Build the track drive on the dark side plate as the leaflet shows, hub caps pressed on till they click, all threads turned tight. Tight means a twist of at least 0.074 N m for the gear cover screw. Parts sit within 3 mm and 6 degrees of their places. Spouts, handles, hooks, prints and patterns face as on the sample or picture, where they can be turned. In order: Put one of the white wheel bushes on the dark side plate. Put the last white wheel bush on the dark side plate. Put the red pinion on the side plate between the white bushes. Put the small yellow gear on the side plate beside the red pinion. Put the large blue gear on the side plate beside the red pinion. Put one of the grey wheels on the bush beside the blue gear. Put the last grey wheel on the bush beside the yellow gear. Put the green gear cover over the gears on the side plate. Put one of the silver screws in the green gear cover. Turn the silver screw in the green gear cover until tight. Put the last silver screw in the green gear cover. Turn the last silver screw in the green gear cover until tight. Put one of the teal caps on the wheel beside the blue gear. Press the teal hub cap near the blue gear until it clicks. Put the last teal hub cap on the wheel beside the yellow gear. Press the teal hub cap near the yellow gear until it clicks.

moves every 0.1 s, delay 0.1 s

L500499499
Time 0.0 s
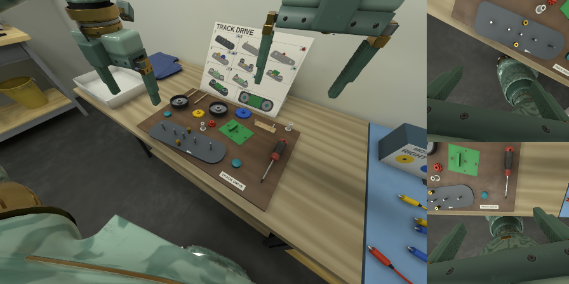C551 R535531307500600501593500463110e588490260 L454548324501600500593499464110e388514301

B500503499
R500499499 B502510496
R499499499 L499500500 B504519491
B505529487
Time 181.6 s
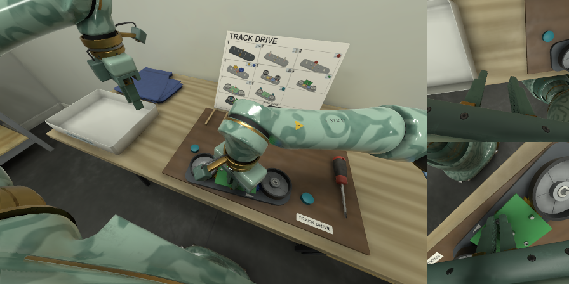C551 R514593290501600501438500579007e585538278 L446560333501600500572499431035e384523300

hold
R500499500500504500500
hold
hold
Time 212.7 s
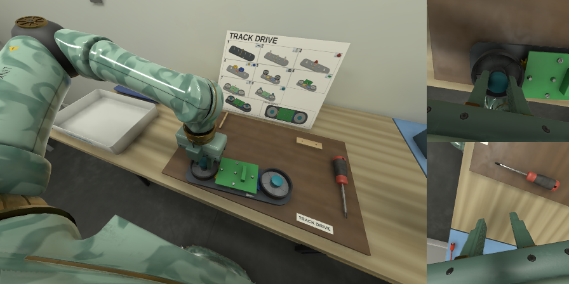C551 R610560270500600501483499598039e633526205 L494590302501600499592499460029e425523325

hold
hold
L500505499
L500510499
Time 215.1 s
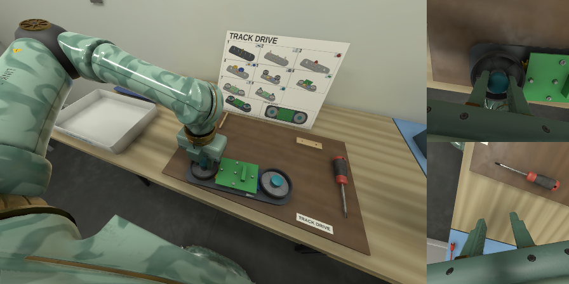C551 R610560270500600501483499598039e633526205 L494592303500600499592499460029e425524325

hold
hold
L500496499
L500492499
hold
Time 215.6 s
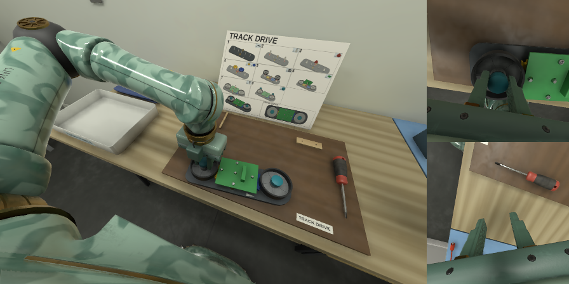C551 R610560270500600501483499598039e633526205 L494591303500600499592499460029e425524325

hold
hold
L499503500
L499506499
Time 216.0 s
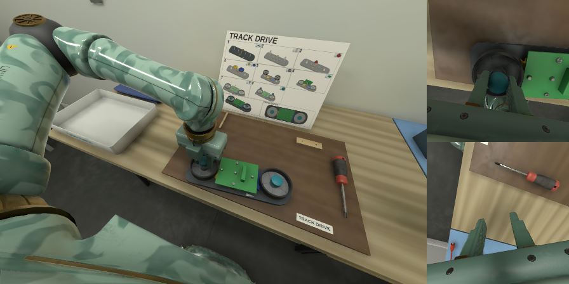C551 R610560270500600501483499598039e633526205 L494590303500600499592499460029e425523325

L500506499499500500500
L500505499
L500505500
L499505500500500500511
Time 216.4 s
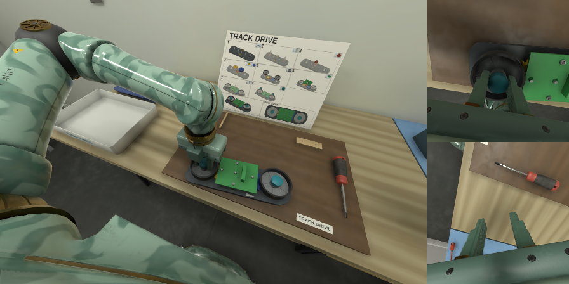C551 R610560270500600501483499598039e633526205 L494592302500600498592499460029e425525325

L500503500
hold
hold
L499499499
L499492499
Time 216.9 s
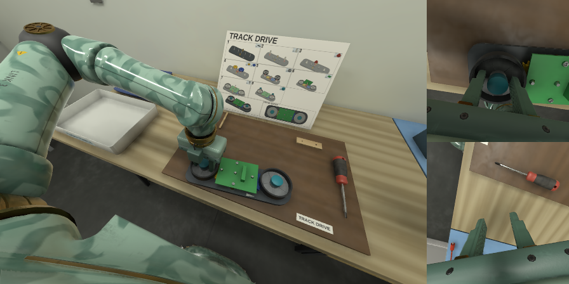C551 R610560270500600501483499598039e633526205 L494594303500600498592499460040e425526326

L500486500
L500488500
hold
hold
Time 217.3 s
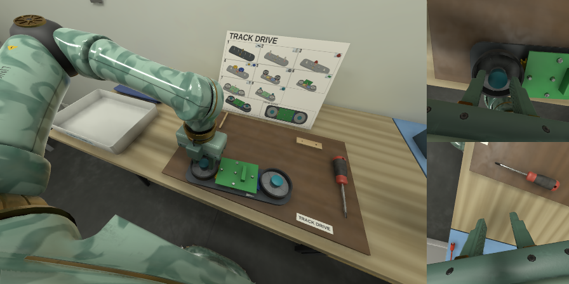C551 R610560270500600501483499598039e633526205 L494590303500600498592499460040e425523325

L500500500500500500460
hold
hold
hold
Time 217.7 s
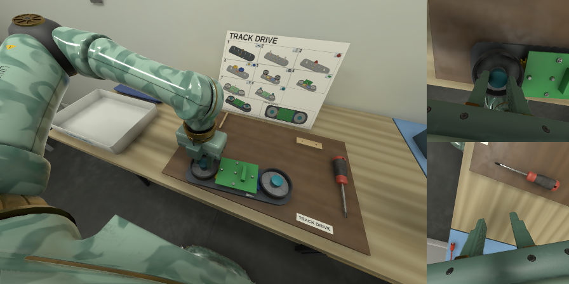C551 R610560270500600501483499598039e633526205 L494590303500600498592499460029e425523325

hold
L500502499
L500504499
L500508499
L500513499e501512502
L499518500e501515502
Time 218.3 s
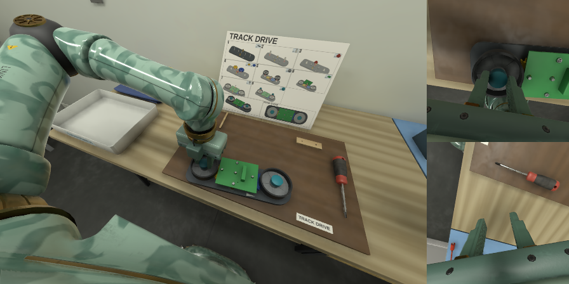C551 R610560270500600501483499598039e633526205 L494590303500600498592499460029e425523325

L499520500e501516502
L499517499e501513502
hold
L500498500
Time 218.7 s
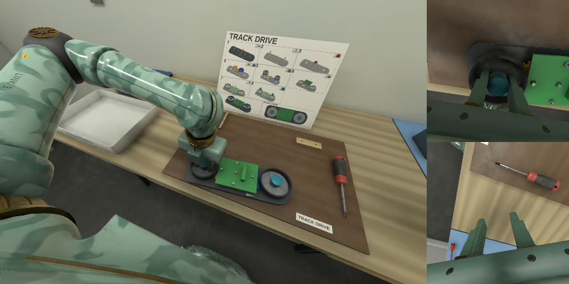C551 R610560270500600501483499598039e633526205 L494595303500600498592499460029e425527326

L500491500
L500486500
L499487499500500500511
L499492499
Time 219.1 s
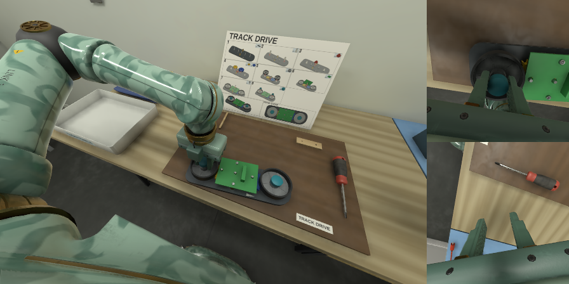C551 R610560270500600501483499598039e633526205 L494591303500600498592499460029e425525325

hold
hold
L500501500
L500505500
L500510499
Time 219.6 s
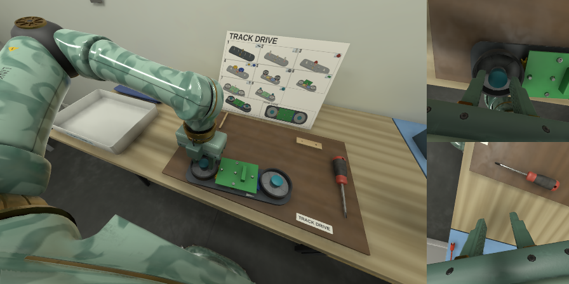C551 R610560270500600501483499598039e633526205 L493590303500600498592499460040e425524325

L500510499
L500507500
hold
hold
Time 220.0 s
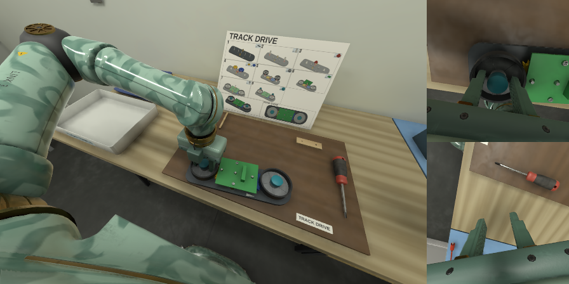C551 R610560270500600501483499598039e633526205 L494594303500600498592499460040e425526326

hold
L499500499500500500460
hold
hold
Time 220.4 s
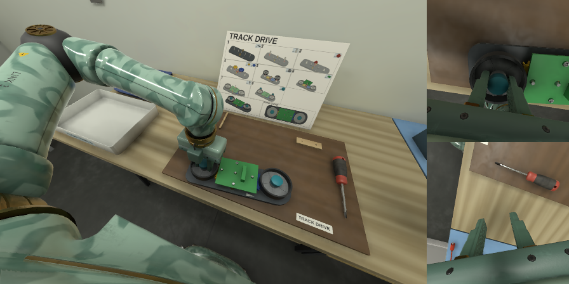C551 R610560270500600501483499598039e633526205 L494594303500600498592499460029e425526326

hold
L500499500
L500498500
L500497500
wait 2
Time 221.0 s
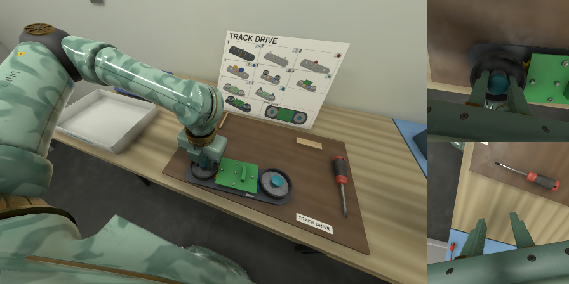C551 R610560270500600501483499598039e633526205 L494593303500600497592499460029e425526326

hold
L500498499
L500497499501500500500
L500497500
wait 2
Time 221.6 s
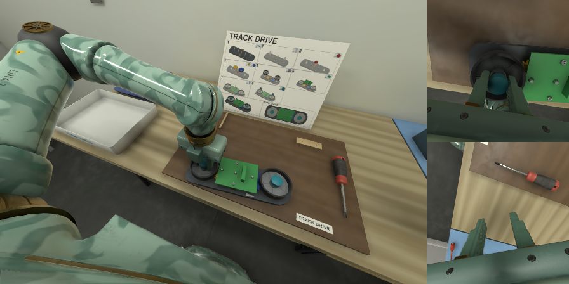C551 R610560270500600501483499598039e633526205 L494593303500600498592499460029e426525326

hold
L500496499
L500492499
L500493499499500500500
hold
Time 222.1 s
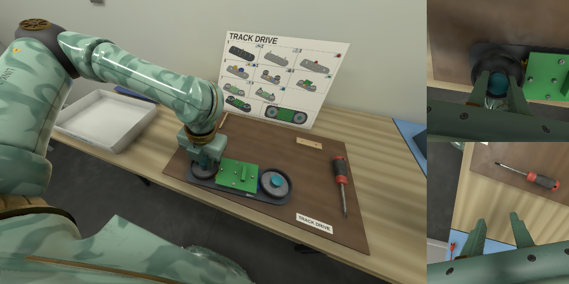C551 R610560270500600501483499598039e633526205 L494591303500600498592499460029e425524325

hold
hold
L499503500
L499506500499500500500
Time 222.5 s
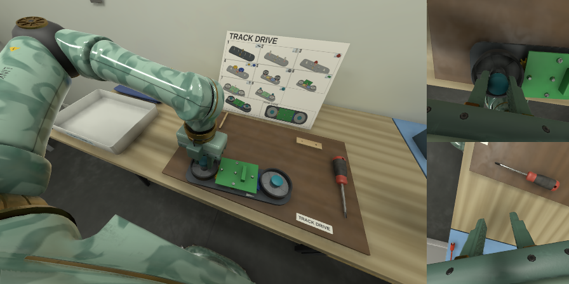C551 R610560270500600501483499598039e633526205 L494590303500600497592499460029e425524325

L500507500
L500506500
L500505499
L500504499500500500511
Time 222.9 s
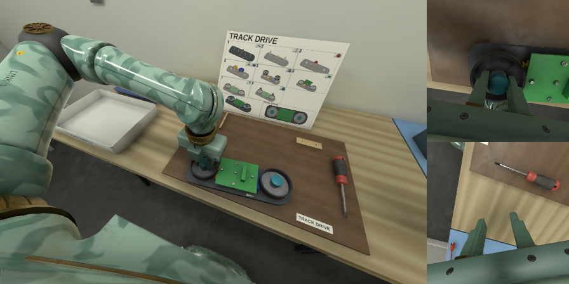C551 R610560270500600501483499598039e633526205 L494593303500600496592498460029e425526325

L500503500
hold
hold
L499497499
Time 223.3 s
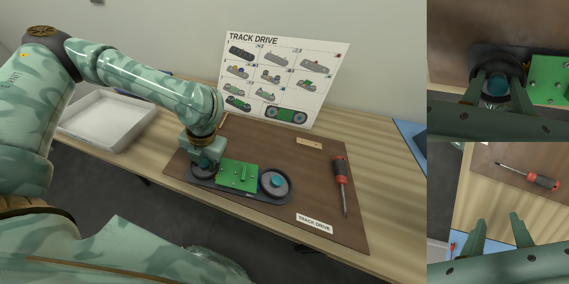C551 R610560270500600501483499598039e633526205 L494594303500600496592499460040e425527326

L499485499502500500500
L500474499503500500500
L500478499
L500491499501500500500
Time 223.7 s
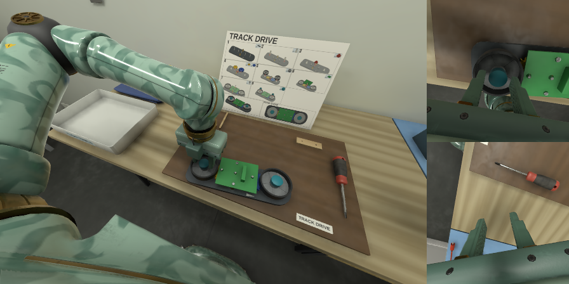C551 R610560270500600501483499598039e633526205 L494588303500600499592499460040e425522325

hold
L500500500500500500460
hold
hold
